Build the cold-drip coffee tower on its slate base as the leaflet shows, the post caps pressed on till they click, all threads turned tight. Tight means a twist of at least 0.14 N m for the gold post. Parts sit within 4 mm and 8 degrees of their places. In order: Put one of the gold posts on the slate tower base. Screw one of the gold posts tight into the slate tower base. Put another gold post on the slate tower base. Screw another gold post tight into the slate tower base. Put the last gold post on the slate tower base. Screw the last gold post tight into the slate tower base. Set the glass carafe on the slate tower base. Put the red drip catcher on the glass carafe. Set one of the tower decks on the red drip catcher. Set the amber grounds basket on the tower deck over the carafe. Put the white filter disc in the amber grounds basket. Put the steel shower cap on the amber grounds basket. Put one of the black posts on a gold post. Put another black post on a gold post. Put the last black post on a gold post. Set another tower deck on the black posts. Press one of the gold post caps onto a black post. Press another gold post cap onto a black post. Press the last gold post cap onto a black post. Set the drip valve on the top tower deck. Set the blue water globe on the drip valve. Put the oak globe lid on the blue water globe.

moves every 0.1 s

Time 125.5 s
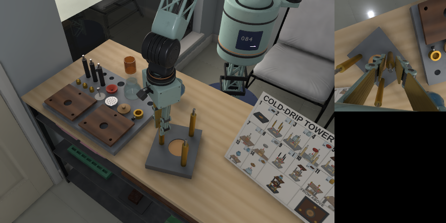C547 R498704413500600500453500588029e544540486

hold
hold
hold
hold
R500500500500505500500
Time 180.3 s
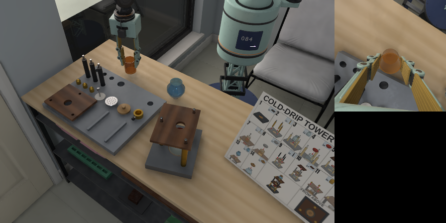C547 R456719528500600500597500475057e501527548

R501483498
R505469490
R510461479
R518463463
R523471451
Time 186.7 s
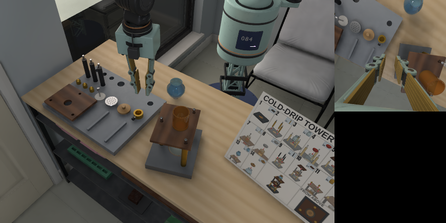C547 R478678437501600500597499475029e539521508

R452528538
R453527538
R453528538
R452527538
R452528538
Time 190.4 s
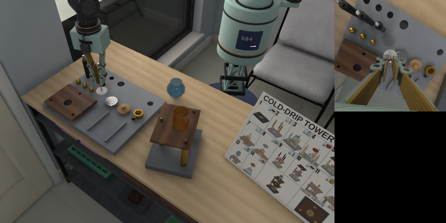C547 R432699473499600499597501475012e506537524

R545471464
R546471463
R545470463
R546471463
R546471463
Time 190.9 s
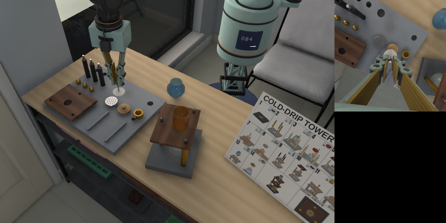C547 R456684454498600500597502475012e525525516

R546472463
R545471463
R545472463
R545471462
R546471462
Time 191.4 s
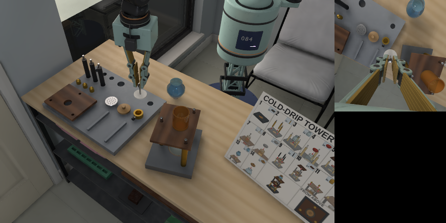C547 R480669436499600501597502475012e542517510

R545471462
R546473463
R546479462
R545486463
R540497468
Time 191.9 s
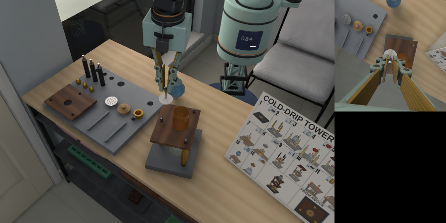C547 R504657416499600501597501475012e557514504

R532506473499500499500
R521511482
R513509490
R506504496
hold
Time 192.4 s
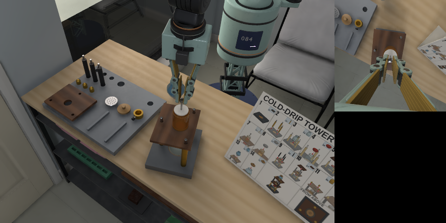C547 R515660408499600501597501475012e562516498

hold
hold
R499502500
R499504499
R500505499
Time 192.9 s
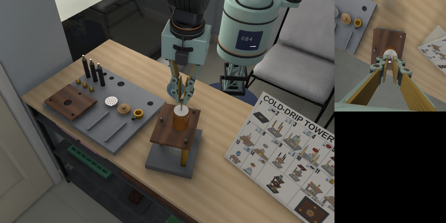C547 R514660408500600500597500475012e562516498

R500504500
R500504500
R500505500
R500510500
R500514500
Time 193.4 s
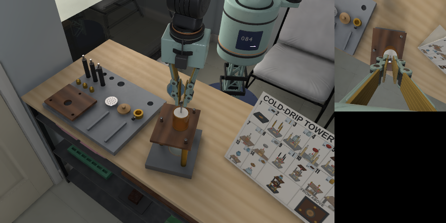C547 R514663408500600500597500475012e561518497

R500518500
R500519500
R500519500
R500518500
R500515500
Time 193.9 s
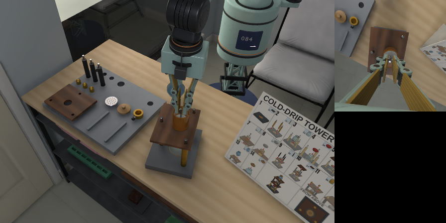C547 R514673408500600501597500475012e559522494

R500513500
R500510500
R500507500
hold
hold
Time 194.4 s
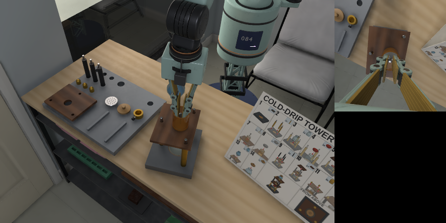C547 R514678408500600500597500475012e559524492

R500500500500500500510
R500500500500500500503
hold
hold
hold
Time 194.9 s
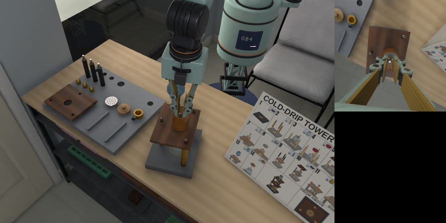C547 R514678408500600500597500475015e559523492

hold
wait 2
R500494500
R500488500
R500485500
R500489500
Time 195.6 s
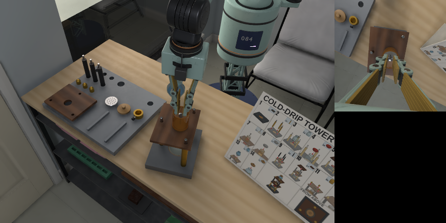C547 R514673408500600500597500475016e559522494

R500495500
hold
hold
R500500500
R500498500
R499493501
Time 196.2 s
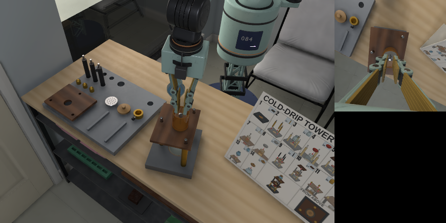C547 R514672408500600500597500475015e560521494

R497486503500499500500
R488481510500496500500
R477481519500493500540
R464494530500489499540
R456507537500487499540
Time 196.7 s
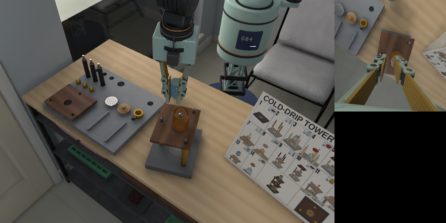C547 R506665415500600500599500485030e556517501

R453521538500486500540
R455527536500487501527
R458533535501487501500
R458537535501488501500
R459538534501488501500
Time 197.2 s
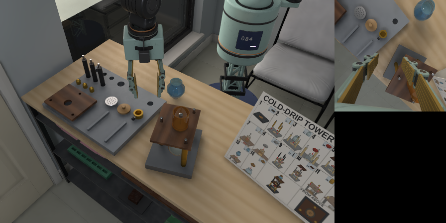C547 R482679434501600500600499509071e539522507

R460537534500488501500
R460537534500488502500
R460538534500488502500
R460538534500488502500
R459538533500488502500
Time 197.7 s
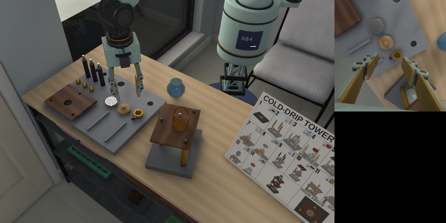C547 R461699451501600499595499531071e522533511

R460537533501488502500
R462535532500488502500
R467532527500490502500
R473527522500493502500
R482519514500495502500
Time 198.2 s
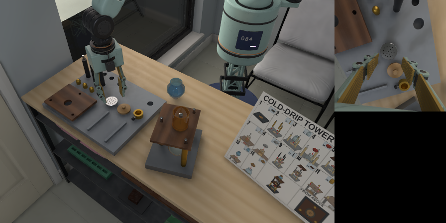C547 R443716466501600500588499548071e506545516

R490511508500497502500
R496504504
R499502501
hold
hold
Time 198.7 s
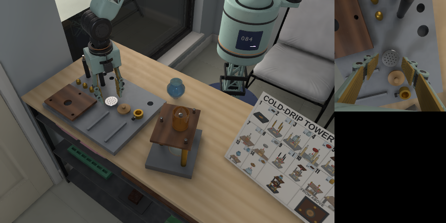C547 R440719468500600499586500551071e503547517

R500507500
R501513500
R501516500
R501512500
R500506501
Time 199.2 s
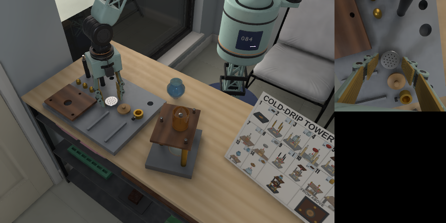C547 R441724468500600500586500550071e502551515

hold
hold
R500499500500500500475
hold
hold
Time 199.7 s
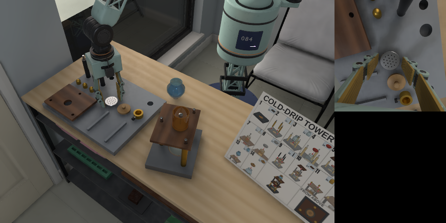C547 R440725469500600500586500550067e502551515

hold
hold
hold
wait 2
R500494499
R501484498
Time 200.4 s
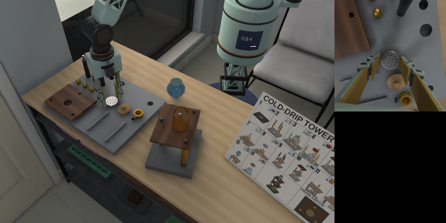C547 R440724468500600500586500550056e502550515

R507469495
R514458489
R526456479501501499500
R535460470501502499500
R541465465501502499500
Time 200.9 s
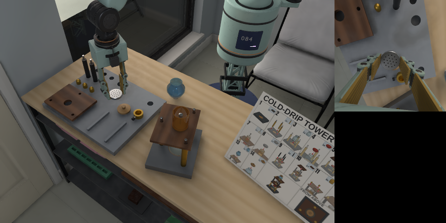C547 R450705461499600499587501549056e514536515

R543465464501502499500
R542465464
R542465464500502498500
R542466464500502498500
R542465464500502498500
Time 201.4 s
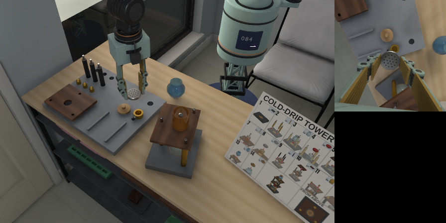C547 R472687443499600500589501546056e533525509

R542466464500502499500
R542466464500502499500
R543467464500502498500
R543469464500502498500
R544476462499502498500
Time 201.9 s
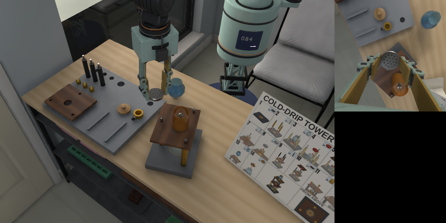C547 R495670424499600501591501542056e550518504

R545486462499502499500
R540500466500502499500
R532508473
R521511482499501499500
R512508490
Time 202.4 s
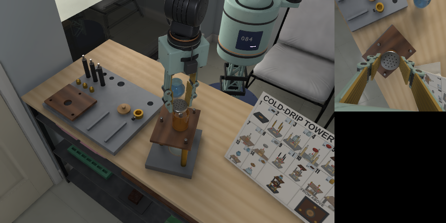C547 R513669409499600502592500539056e560520495

R505503496
hold
R500500500
hold
hold
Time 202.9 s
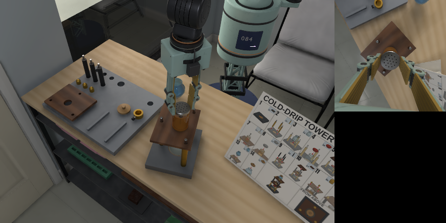C547 R515670408500600500592500539056e560520495

hold
R500501500
R500503499
R499505500
R499505500
R500505500
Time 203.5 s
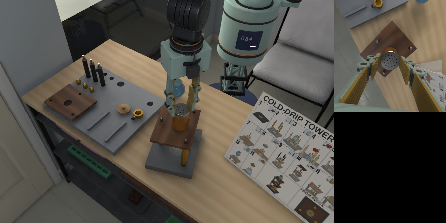C547 R514672408500600500592500539056e560521494

R501504500
R500503500
hold
R500500500
hold
hold
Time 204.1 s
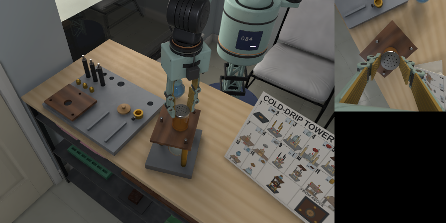C547 R514673408500600500592500539056e559521494

R500502500
R500503500500500500513
R500503500
hold
hold
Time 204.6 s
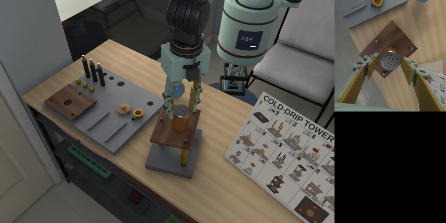C547 R515674408500600500592500539070e559522494

hold
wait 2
R499492501
R497484503
R489477512
R479478522500500500466
